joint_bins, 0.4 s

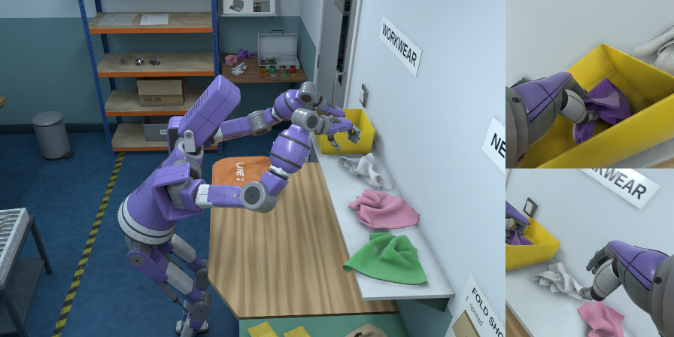R joints 131 33 -49 74 68 -80 15, 639 -151 1352, 39 16 -91, 84 34 42, 40, tips 15 19 124, 21 74 125, 4 74 125, -13 75 121. L joints 117 20 -40 67 39 -94 25, 692 160 1218, 16 0 -99, -99 -1 -16, 4, tips 16 -34 125, 22 -54 127, 1 -52 126, -13 -48 122. Torso joints 418. Base. Camera 249 -1475 2141, 4 83 -56, 100 -5 1

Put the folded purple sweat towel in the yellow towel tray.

128 128 128 128 128 128 128 107 128 128 128 128 128 128 128 128 128 128 128 128 128 128 128 128 129 127 127 0 128 128 128 128 128 128 128 129 128 128 128 128 128 128 128 128
